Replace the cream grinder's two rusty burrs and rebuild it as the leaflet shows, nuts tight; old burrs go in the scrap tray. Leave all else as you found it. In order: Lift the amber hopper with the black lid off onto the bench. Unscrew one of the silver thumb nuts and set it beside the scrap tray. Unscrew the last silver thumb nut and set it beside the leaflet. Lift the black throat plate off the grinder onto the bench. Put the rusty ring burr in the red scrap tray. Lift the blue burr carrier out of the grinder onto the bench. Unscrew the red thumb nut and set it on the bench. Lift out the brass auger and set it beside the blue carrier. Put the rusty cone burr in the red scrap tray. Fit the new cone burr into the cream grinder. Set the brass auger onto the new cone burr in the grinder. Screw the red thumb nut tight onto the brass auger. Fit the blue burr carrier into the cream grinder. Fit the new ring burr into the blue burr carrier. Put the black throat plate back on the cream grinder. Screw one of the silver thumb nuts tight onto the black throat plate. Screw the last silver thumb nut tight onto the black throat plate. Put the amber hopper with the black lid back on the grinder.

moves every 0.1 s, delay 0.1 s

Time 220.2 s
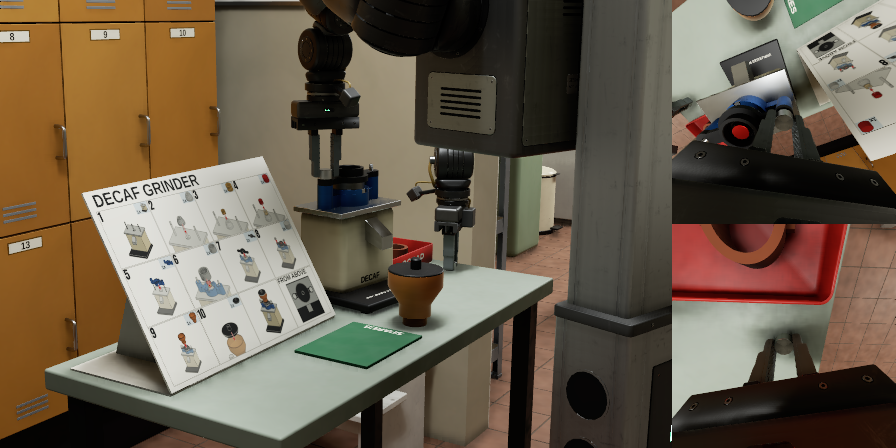C512 R562626735500600500532500595024e608515731 L500570679500600500400500493024e477464632

L500500500500564500500e499500499
L500500500500565500500e499501499
L500500500500564500500e499500499
L500500500500565500500e498501499
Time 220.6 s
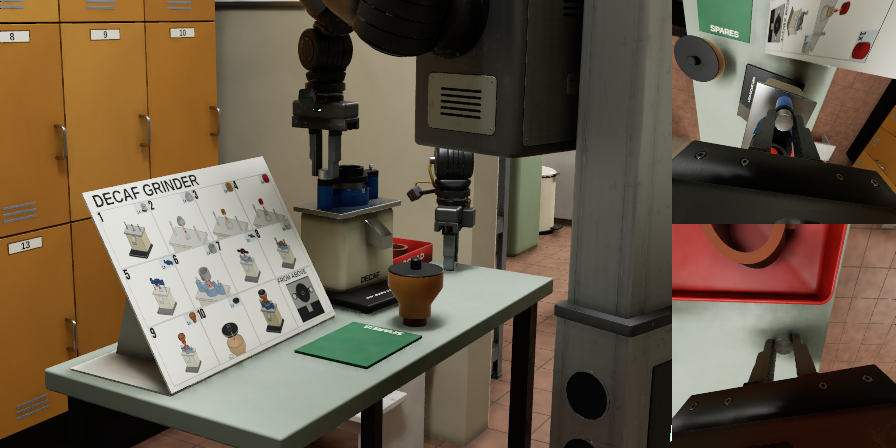C512 R562626735500600500532500595024e608515731 L500570679500600500432500573024e478464632

L500500500500564500500
L500500500500564500500e500499500
L500500500500561500510
L500500500500540500507
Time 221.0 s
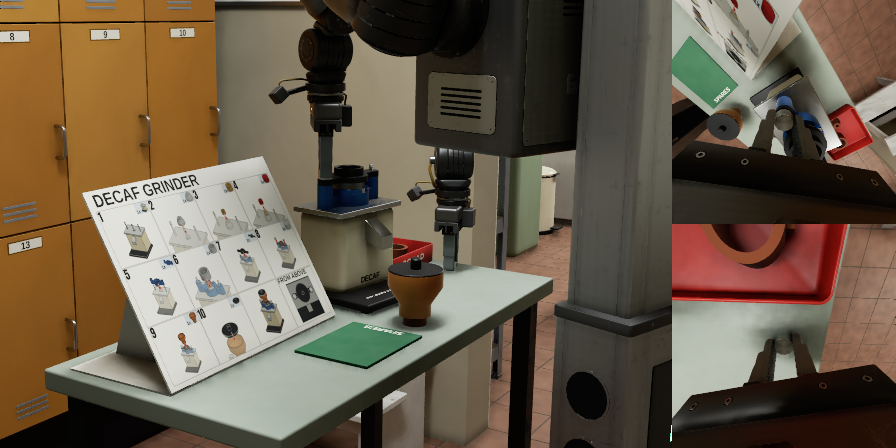C512 R562626735500600500532500595024e608515731 L500570679500600500513500599024e478464632

L500500500500516500500
hold
L500500500500496500500
L500500500500475500500
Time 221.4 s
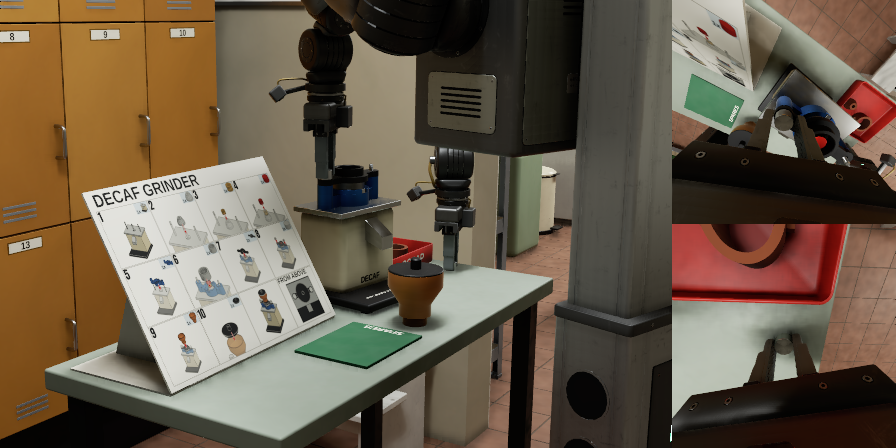C512 R562626735500600500532500595024e608515731 L500570679500600500525500597031e479463632

L500500500500452500500
L499500500500439500500
L499500500500437500500
L500500499500436500500
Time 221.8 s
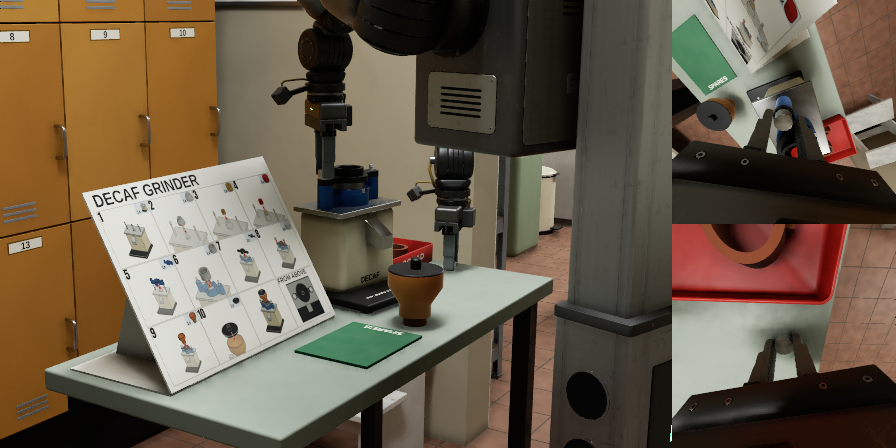C512 R562626735500600500532500595024e608515731 L499570679500600500453500588031e475468632

L500500499500435500500
L500500500500435500500e492514499
L500500500500436500500
L500500500500437501500
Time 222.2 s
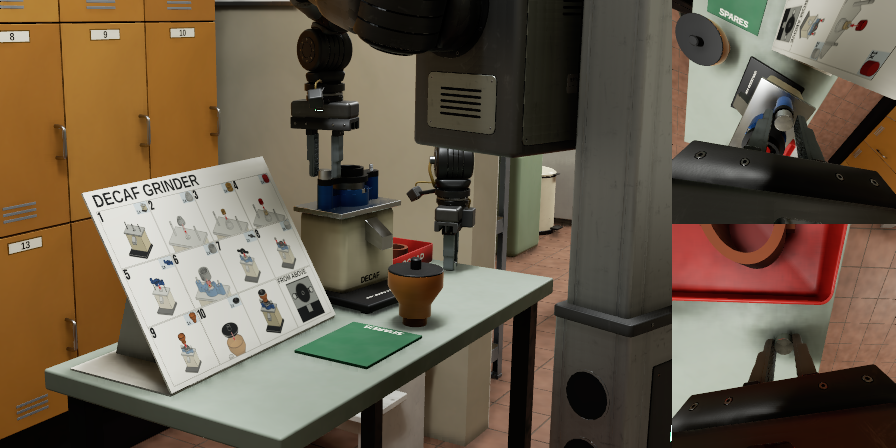C512 R562626735500600500532500595024e608515731 L499570679500600500404500528031e471473631

L500500500500437500500
L500500500500436500500e496511500
L500500500500435500500e499503500
L500500500500436500500e501501501
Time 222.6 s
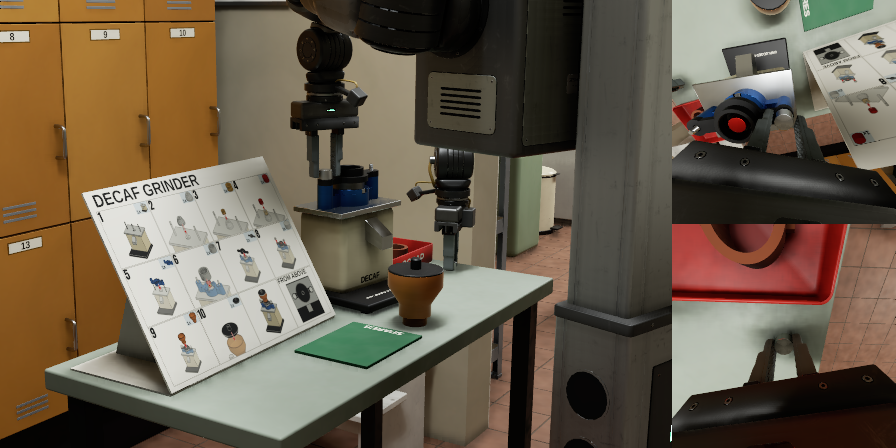C512 R562626735500600500532500595024e608515731 L499570679500600500424500435031e469479631

L500500500500436500500e501498500
L500500499500436500500
L500500499500435500500e502498501
L500500500500435500500
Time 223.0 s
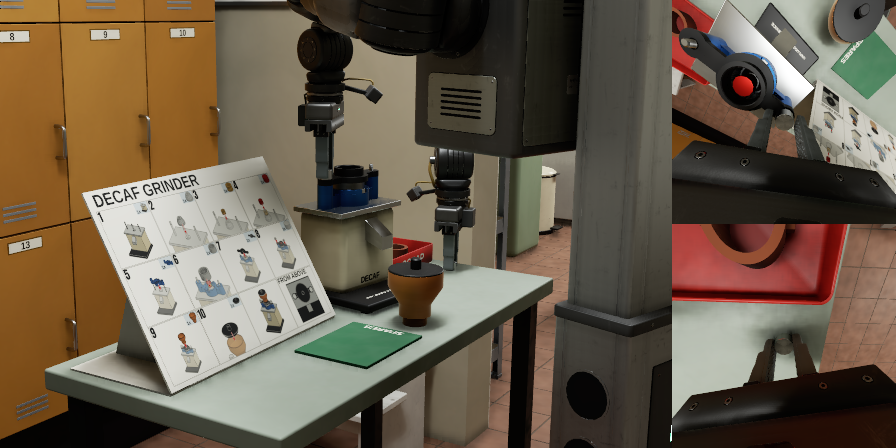C512 R562626735500600500532500595024e608515731 L499571679500600500503500400031e469479631

L500499500500435500500e502498501
L501500500500436499500e501497500
L500500500500436500500e501497500
L500500499500435500500e500500500
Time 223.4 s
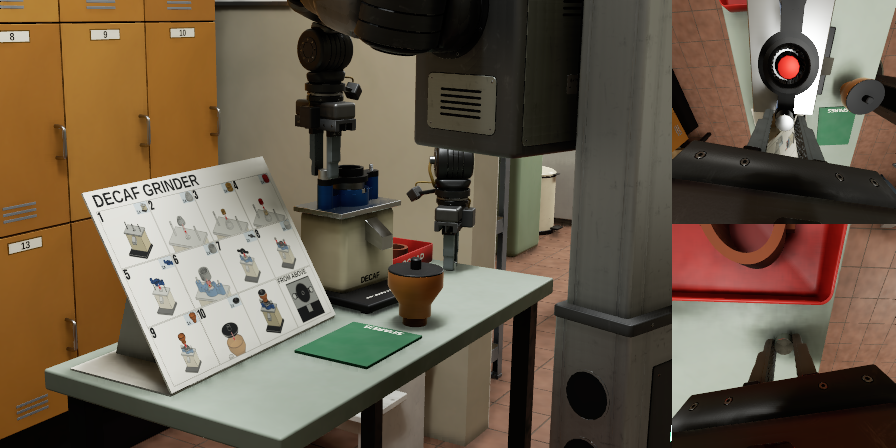C512 R562626735500600500532500595024e608515731 L499570679500600500580500440031e469478631

L500500499500440500487e500500500
L500500500500461499500
L500500500500483499500
hold
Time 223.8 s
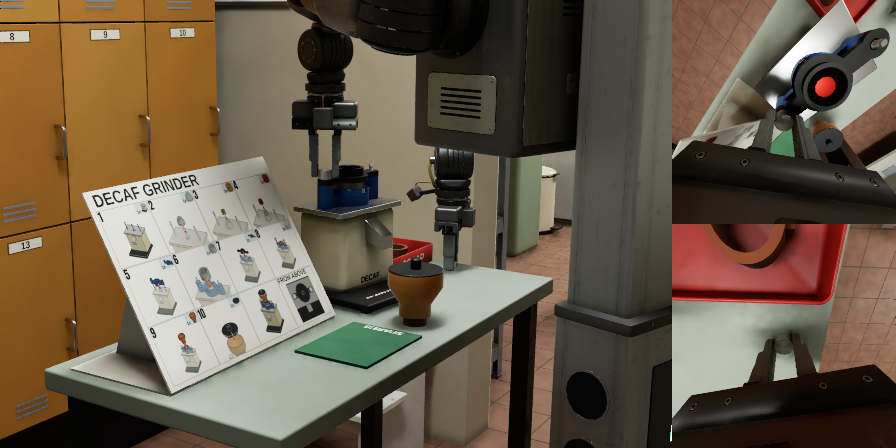C512 R562626735500600500532500595024e608515731 L500570679500600500600500493024e469479631

hold
hold
L500500500500525500490
L500500500500549500500e506488501
L500500500500561500500
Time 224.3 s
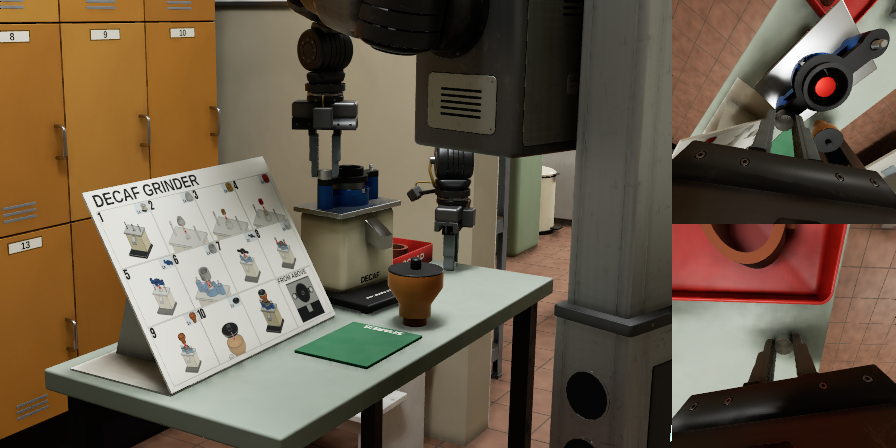C512 R562626735500600500532500595024e608515731 L500570679500600500596500473024e470477631

L500500500500563500500
L500500500500563500500e509483501
L500500500500563500500
L500500500500564501500
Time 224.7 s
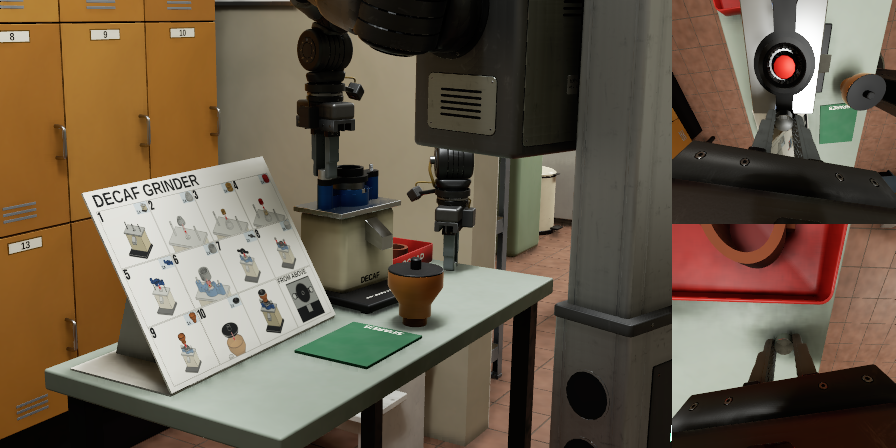C512 R562626735500600500532500595024e608515731 L500570679500600500541500409024e473470631

L500500500500564501500
L500500500500563500500
L500500500500563500500
L500500500500563500500
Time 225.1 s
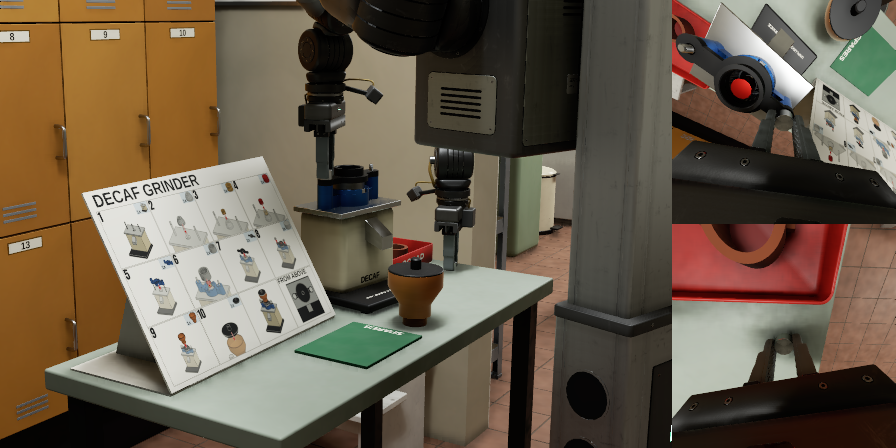C512 R562626735500600500532500595024e608515731 L500571679500600500456500410024e477466632

L500500500500563500500e502497500
L500500500500563500500e499500499
L500500500500564500500e497502499
L500500500500564500500e499500499
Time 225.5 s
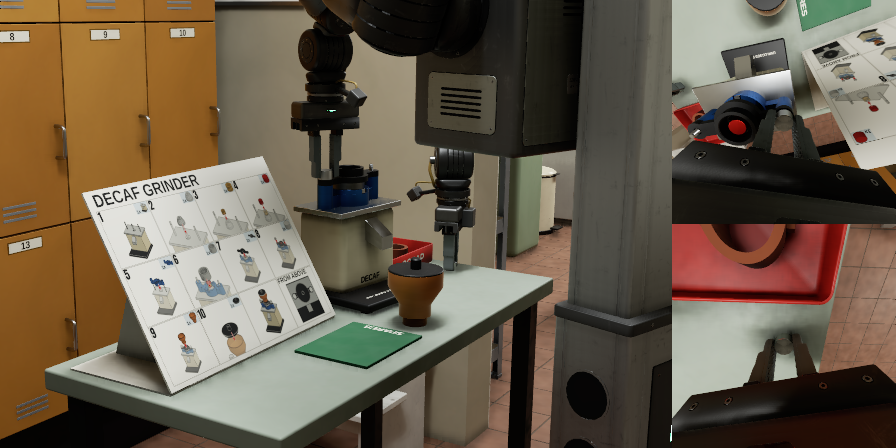C512 R562626735500600500532500595024e608515731 L500571679500600500403500477024e477465632

L500500500500563500500e500499500
L500500500500564500500e500500500
L500500500500564500500e499499499
L500500500500563500500e498501499
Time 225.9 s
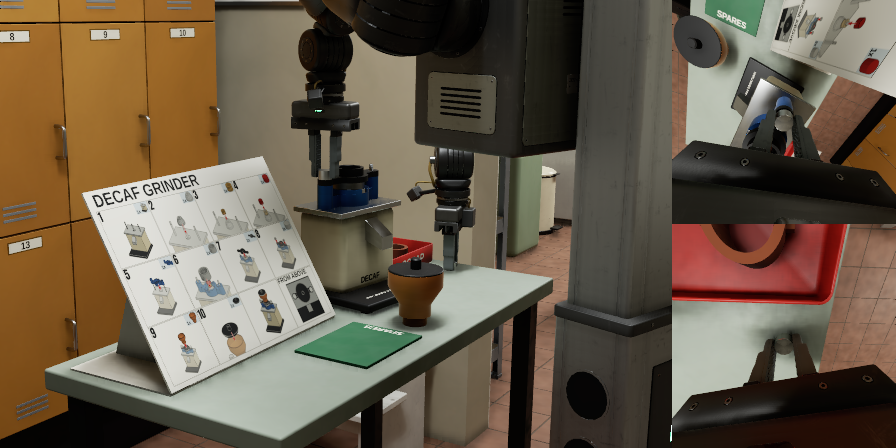C512 R562626735500600500532500595024e608515731 L499571679500600500420500560024e477465632

L500500500500563500500e498501499
L500500500500563500500
L500500500500563500500e500500500
L500500500500557500500
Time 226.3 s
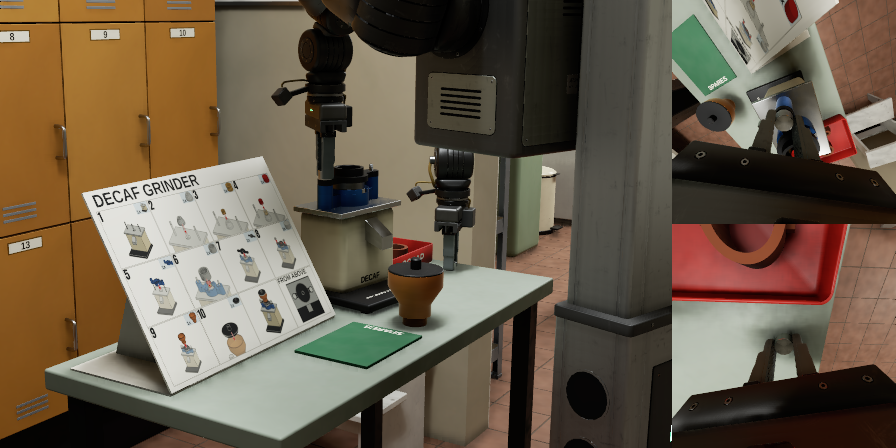C512 R562626735500600500532500595024e608515731 L499571679500600500495500600024e478465632

L500500500500548499500
L499500500500529500500
L500500500500512500500
hold
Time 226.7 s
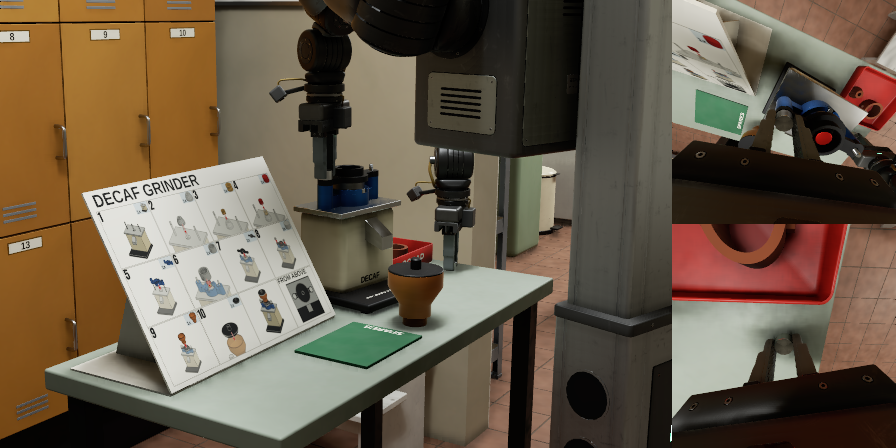C512 R562626735500600500532500595024e608515731 L499571679500600500547500588024e479463632

hold
L500500500500501500515
hold
hold
hold
